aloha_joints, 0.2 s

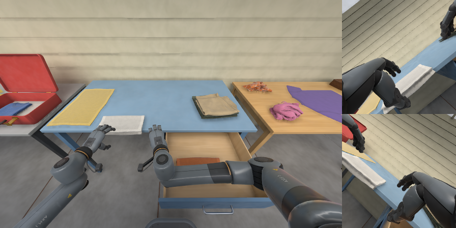R joints 42 30 -85 110 -31 -75 94, 495 90 901, 56 14 -81, 79 20 58, 74, tips 17 2 124, 28 92 125, 6 92 125, -17 92 121. L joints -30 50 -6 120 -31 -10 75, 495 328 905, 61 -8 -79, -78 9 -61, 74, tips 17 -2 124, 28 -92 125, 6 -92 125, -17 -92 121. Torso joints 657. Base. Head 0 43. Camera 133 0 1417, 73 0 -68, 0 -100 0
[-0.532, 0.868, -0.101, 2.093, -0.548, -0.181, 1.310, 0.77, 0.017, -0.002, 0.124, 0.028, -0.092, 0.125, 0.006, -0.092, 0.125, -0.017, -0.092, 0.121, 0.726, 0.522, -1.477, 1.921, -0.542, -1.313, 1.645, 0.77, 0.017, 0.002, 0.124, 0.028, 0.092, 0.125, 0.006, 0.092, 0.125, -0.017, 0.092, 0.121, 0.657, 0.000, 0.000, 0.000, 0.000, 0.750]

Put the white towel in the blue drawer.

[-0.504, 0.712, 0.002, 1.928, -0.586, 0.035, 1.254, 0.77, 0.017, -0.002, 0.124, 0.028, -0.092, 0.125, 0.006, -0.092, 0.125, -0.016, -0.092, 0.121, 0.750, 0.377, -1.515, 1.721, -0.638, -1.290, 1.725, 0.77, 0.017, 0.001, 0.124, 0.028, 0.092, 0.125, 0.006, 0.092, 0.125, -0.016, 0.092, 0.121, 0.657, 0.000, 0.000, 0.000, -0.001, 0.750]
